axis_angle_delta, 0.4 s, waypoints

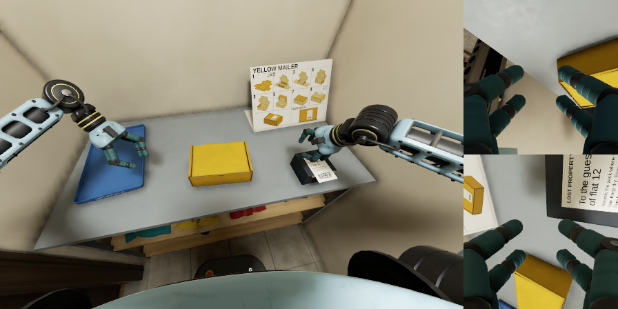R 456 -316 976, 49 8 -87, -87 -7 -49, 35, tips 19 -26 131, 19 26 131, -19 26 131, -19 -26 131. L 452 267 991, -25 -43 -87, 87 -50 0, 34, tips 19 25 131, 19 -25 131, -19 -25 131, -19 26 131. Base. Head -6 52. Camera 128 -9 1394, 61 -6 -79, -10 -99 0

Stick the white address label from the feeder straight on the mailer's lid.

right position: -10.3 -6.3 -3.4; rotation: 0.94 0.34 -0.01 8.7; gripper: 3.5; thumb: 0.0 0.0 0.0; index: 0.0 0.0 0.0; middle: 0.0 0.0 0.0; ring: 0.0 0.0 0.0
left position: 0.1 0.0 0.0; gripper: 3.3; thumb: 0.0 0.1 0.0; index: 0.0 0.0 0.0; middle: 0.0 0.0 0.0; ring: 0.0 0.0 0.0
base: 0.0 0.0 0.0
